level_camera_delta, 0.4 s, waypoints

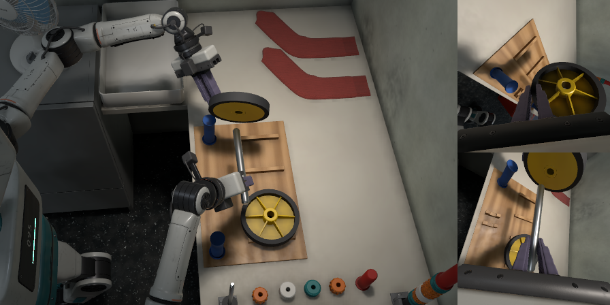R 70 1107 529, 46 74 49, 82 -56 8, 18. L 5 1126 763, 44 70 -56, 75 -63 -20, 13. Base. Camera 1303, 3 87 49, 100 -3 0

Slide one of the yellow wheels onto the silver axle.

R485476505502500480482 L465491467475477520487 B500500500
